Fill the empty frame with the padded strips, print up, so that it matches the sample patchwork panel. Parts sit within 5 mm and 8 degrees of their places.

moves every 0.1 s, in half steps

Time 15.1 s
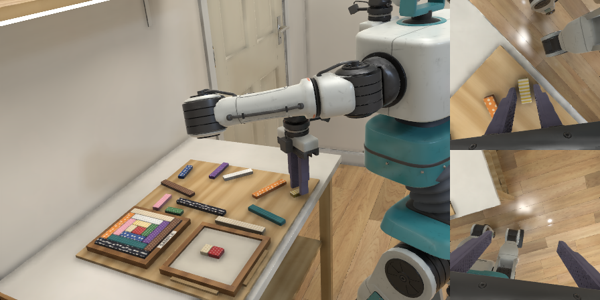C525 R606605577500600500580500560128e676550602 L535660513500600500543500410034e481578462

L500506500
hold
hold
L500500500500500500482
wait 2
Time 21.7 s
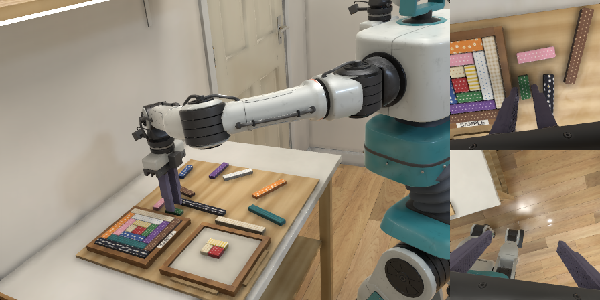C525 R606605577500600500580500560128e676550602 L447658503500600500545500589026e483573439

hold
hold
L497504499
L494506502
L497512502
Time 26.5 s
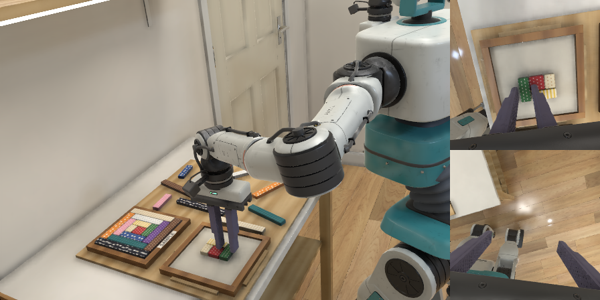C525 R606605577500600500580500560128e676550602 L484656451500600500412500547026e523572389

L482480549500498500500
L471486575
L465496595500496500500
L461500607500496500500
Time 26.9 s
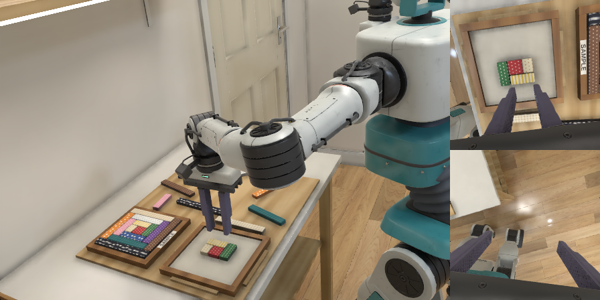C525 R606605577500600500580500560128e676550602 L479653467500600500411500546035e508572399

L460500613500496500500
L460500613500496500500
L460500613501494502500
Re500500500 L460500613501494502500e441494606
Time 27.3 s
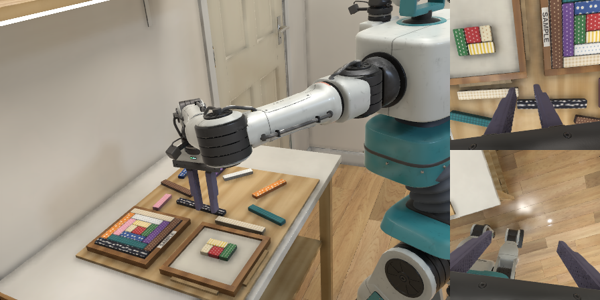C525 R606605577500600500580500560128e676550602 L470653491500600499409501542035e490572420

L458500614
L456498615501496502500
L461500614
L460500613501496502500
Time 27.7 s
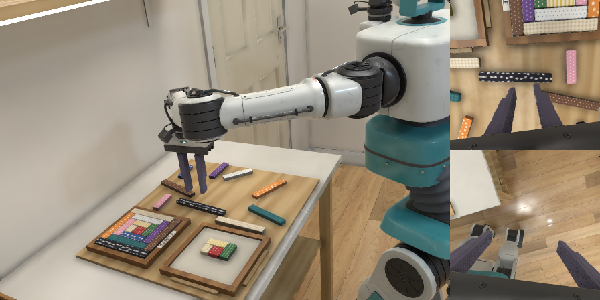C525 R606605577500600500580500560128e676550602 L462653516501600499408501539035e482571446

L458500614501496502500
L458500614501496502500e502504624
L459502611503496501500e513506626
L461512600502496503500e525512622
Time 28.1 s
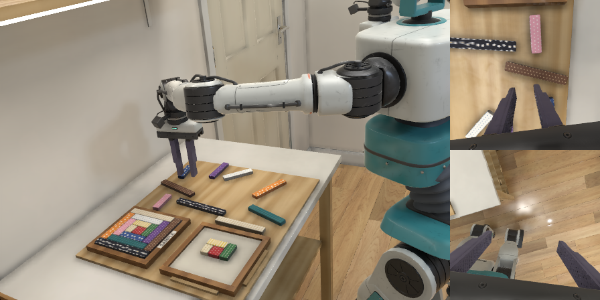C525 R606606577500600500580500560128e676550602 L453653541501600500407501536035e482573473

L468524584
L476526563501498502500
L483522541
L489512521
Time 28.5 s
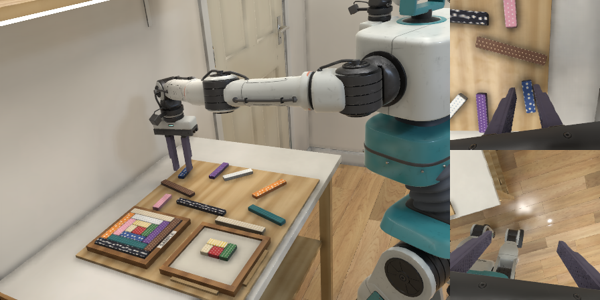C525 R606606577500600500580500560128e676550602 L449657554501600499406501534035e491578495

hold
hold
hold
hold
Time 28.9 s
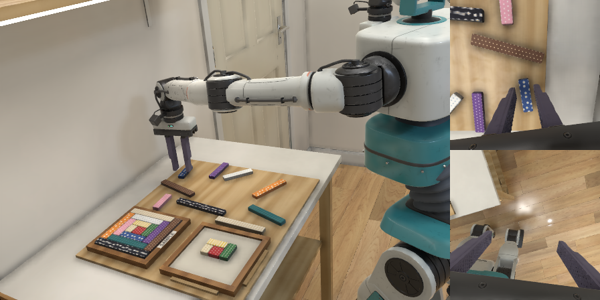C525 R606605577500600500580500560128e676550602 L448658556500600500406500534035e492578497

L499510498
L499520498
L502520499
L500510500
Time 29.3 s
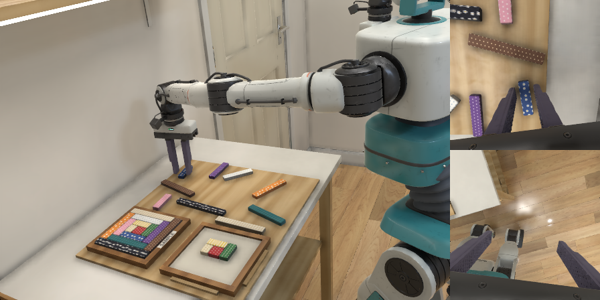C525 R606605577500600500580500560128e676550602 L448660556500600500406500534035e492580497

hold
L500502500
L500502500500500500481
hold
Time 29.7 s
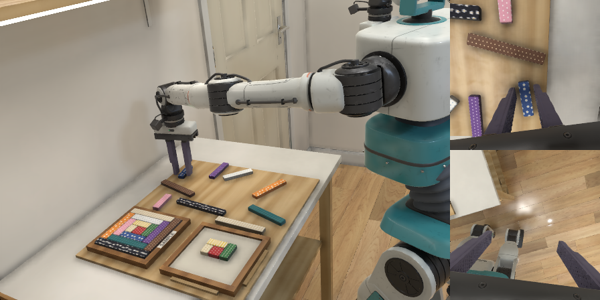C525 R606605577500600500580500560128e676550602 L448661556500600500406500534035e492580497

hold
hold
hold
hold
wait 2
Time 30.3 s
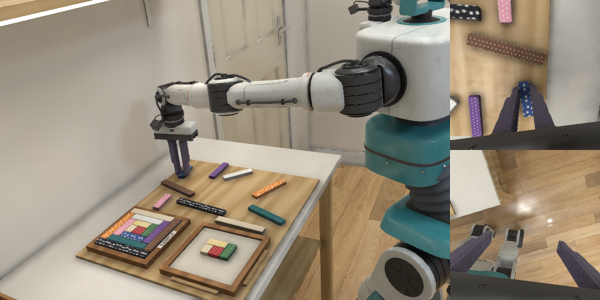C525 R606605577500600500580500560128e676550602 L448661556500600500406500534021e492580497

L500482500
L501462497
L506454475500510500500
L511460450500522500500
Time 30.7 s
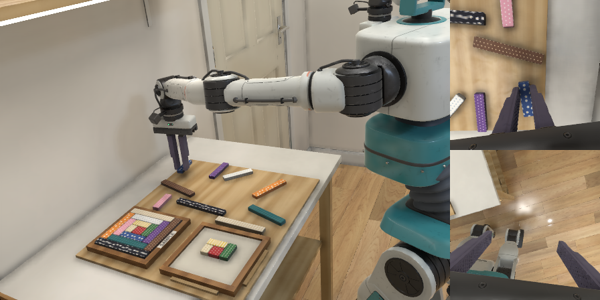C525 R606606577500600500580500560128e676550602 L448655554500600500407500537021e489576492

L516476421502536499500
L523490401501548497500e464480376
L527498389499552498500e478484372
L528502383498552497500e490494376
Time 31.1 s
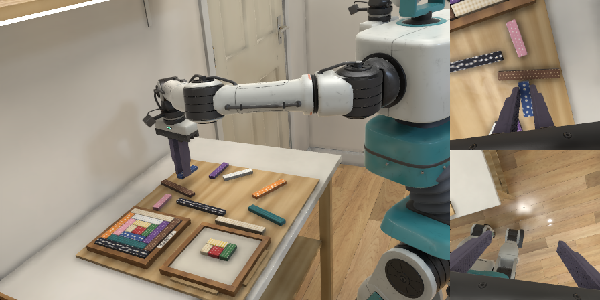C525 R606606577500600500580500560128e676550602 L452652537499600501421499561021e481572465

L527502381499552498500e500496380
L529502380499554498500e511498382
L529500380499554498500e522500385
L527500381497552499500e531502391
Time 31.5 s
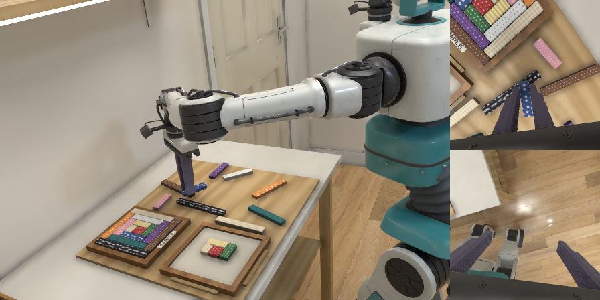C525 R606605577500600500580500560128e676550602 L458652509499600501455499589021e483571438

L525502382497552499500e540502395
L525502382499552498500
L527502381499552498500
L527500381497552499500
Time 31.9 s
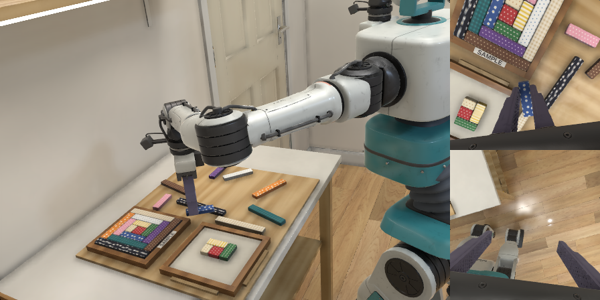C525 R606605577500600500580500560128e676550602 L463652483499600501492499600021e494572415

L525500382497552499500
Re500500500 L525502385499552498500e578508420
L524506395499550498500
L522510411497546499500
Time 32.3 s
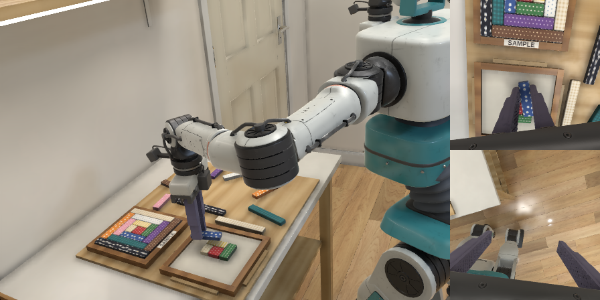C525 R606606577500600500580500560128e676550602 L468652461500600501526499597021e511573397

L515512434497534499500
L508512457500522500500
L503510479500512500500
L501504494
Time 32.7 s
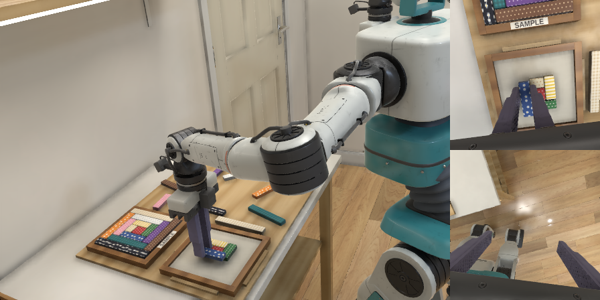C525 R606605577500600500580500560128e676550602 L471654448500600501547499588021e518572391

hold
hold
L500508500
L500514500
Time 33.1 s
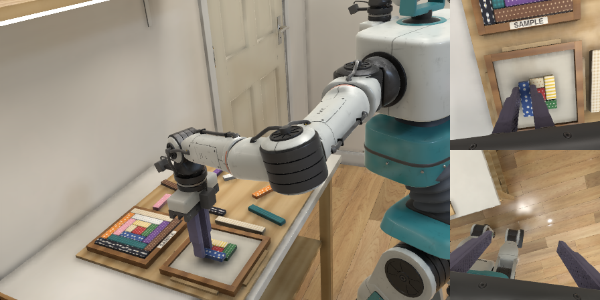C525 R606605577500600500580500560128e676550602 L471655448500600500548500588021e518572391

L500514500
L500510500500500500510
L500504500500500500505
hold
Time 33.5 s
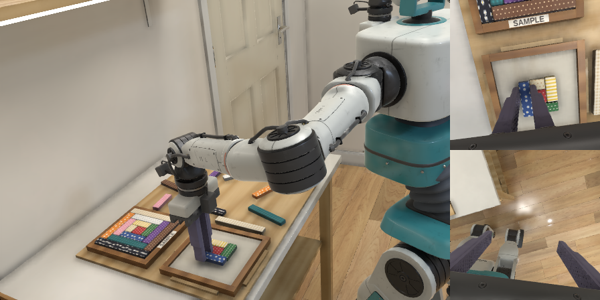C525 R606605577500600500580500560128e676550602 L471658448500600500548500588021e517572392

hold
hold
hold
hold
hold
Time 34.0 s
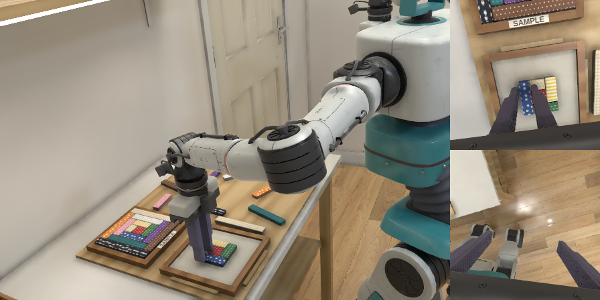C525 R606605577500600500580500560128e676550602 L471657448500600500548500588026e517572392

L500492500
L498484504500496500508
L489478521500486500500
L479478542500472500500e464508525
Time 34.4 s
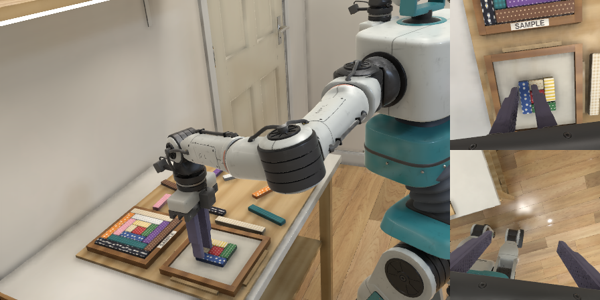C525 R606605576500600500580500560128e676550602 L470654450500600500543500590033e516572392

L465486565500456500500e443506541
L457496582500442500500e427504560
L452500592500436500500
L450500597500436500500
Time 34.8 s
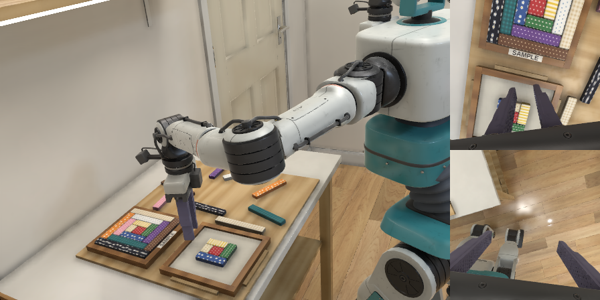C525 R606605577500600500580500560128e676550602 L461653466500600500505500600034e502572405

L450500597500436500500
L450500597500436500500
L450500597501436502500
L449500596501436502500
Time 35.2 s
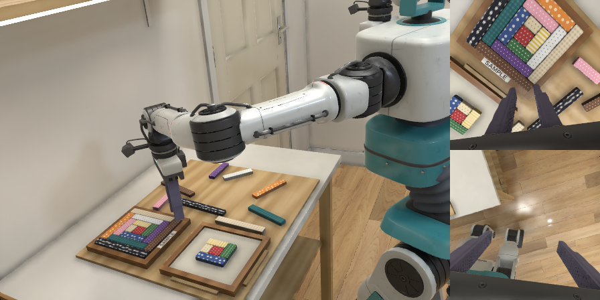C525 R606605577500600500580500560128e676550602 L451653488501600500458501591034e488572425

L449500596501436502500e460496601
L449502596501436502500e467494606
L454512588499440503500
L460524575499446503500
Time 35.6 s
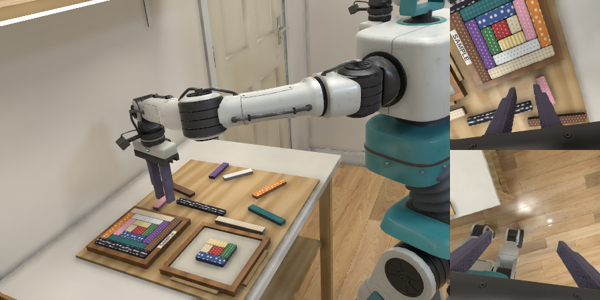C525 R606606577500600500580500560128e676550602 L441654508501600499421501562034e481572448

L470524554501458502500
L479518534501472502500
L489508516
L496502505501498502500
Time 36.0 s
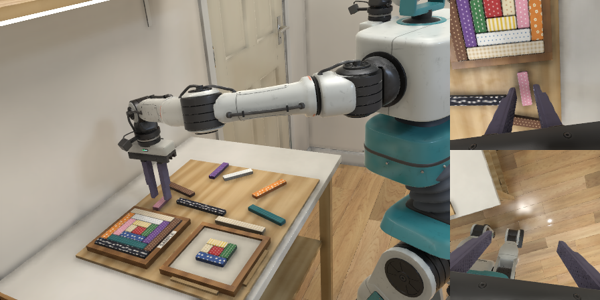C525 R606605577500600500580500560128e676550602 L436658517501600499410501543034e481574460

L499500498501500502500
hold
L499502498
L501510497
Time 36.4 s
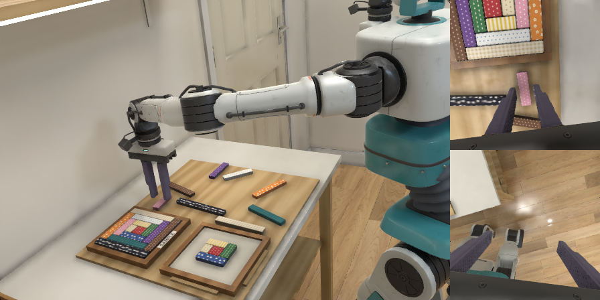C525 R606605577500600500580500560128e676550602 L436658517500600500410500543034e481574459

L501518497
L502518499
L500510500
L500504500
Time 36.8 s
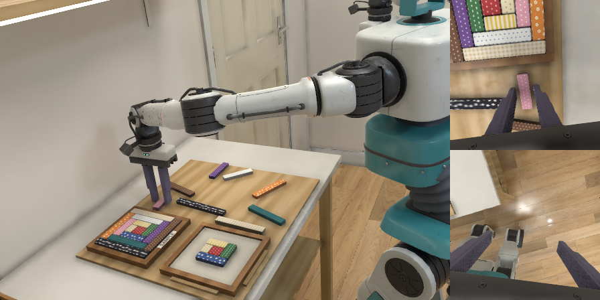C525 R606605577500600500580500560128e676550602 L436661517500600500410500543034e481576459

hold
L500500500500500500482
L500500500
hold
hold
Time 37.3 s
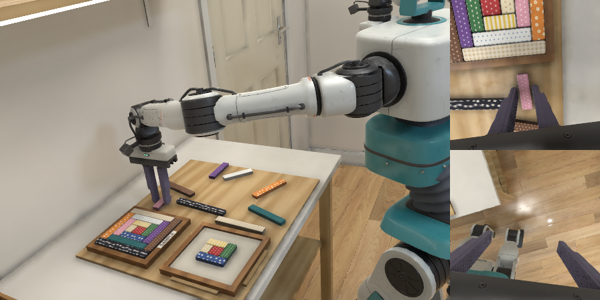C525 R606605577500600500580500560128e676550602 L436661517500600500410500543028e481576459

hold
hold
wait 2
L500482500
L502464496
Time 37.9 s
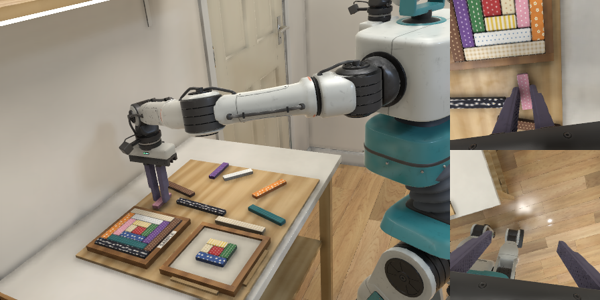C525 R606605577500600500580500560128e676550602 L436659517500600500410500543021e481575459

L511456479
L523460457
L534474434
L545490417502502499500
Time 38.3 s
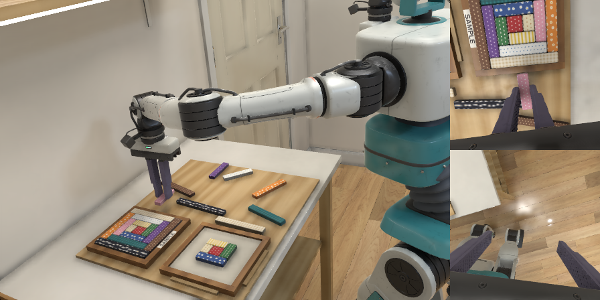C525 R606605577500600500580500560128e676550602 L442652506499600500410499543021e482572446

L550498407
L552500403499504498500
L553502400
L555502399
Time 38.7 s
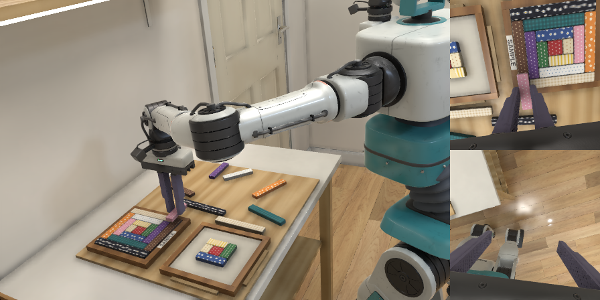C525 R606605577500600500580500560128e676550602 L453652485499600500411499545021e489572423

L555502399499502498500
Re500500500 L552502403499504498500e564506415
L546506412
L540510425
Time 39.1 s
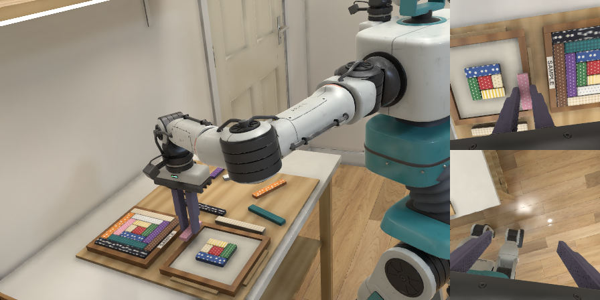C525 R606605577500600500580500560128e676550602 L463653464499600501411499546021e503573404

L530514443499502498500
L520512464
L510508482
hold
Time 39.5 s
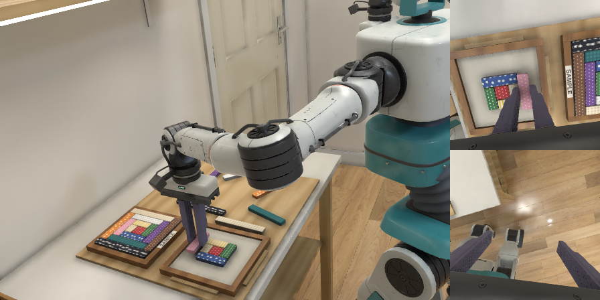C525 R606605577500600500580500560128e676550602 L467655457500600500412500547021e510573397

hold
hold
L498508501
L500516500
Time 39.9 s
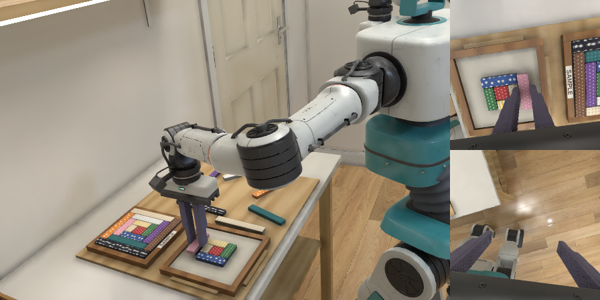C525 R606605577500600500580500560128e676550602 L467656458500600500412500547021e510573397

L500516500
L500510500500500500510
L499504498500500500505
hold
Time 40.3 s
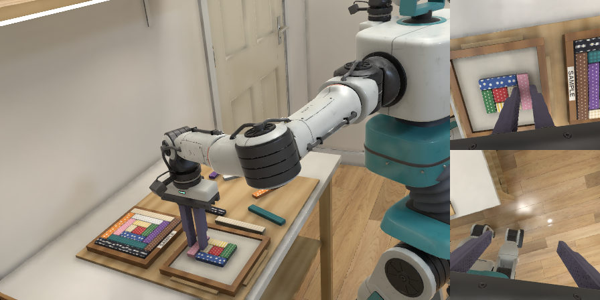C525 R606605577500600500580500560128e676550602 L467658457500600500412500547024e509572398

L500500500
hold
hold
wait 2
L500492500
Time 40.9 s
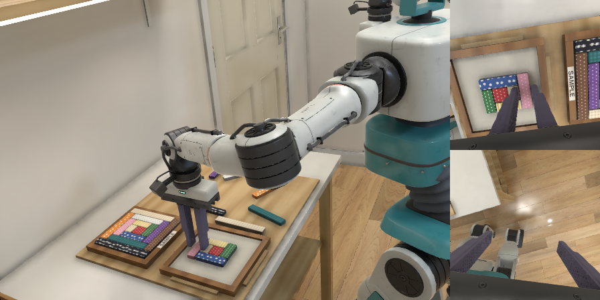C525 R606605577500600500580500560128e676550602 L467658457500600500412500547026e509572398

L502482503500500500508
L507478522500506500500
L511478547500512500500
L518486574499518498500
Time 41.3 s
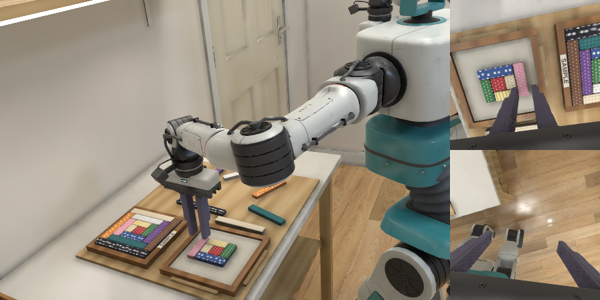C525 R606605577500600500580500560128e676550602 L469653464500600500415500552026e507572399

L525494593500522500500
L528500605500524500500
L529500610500526500500
L530500611500526500500
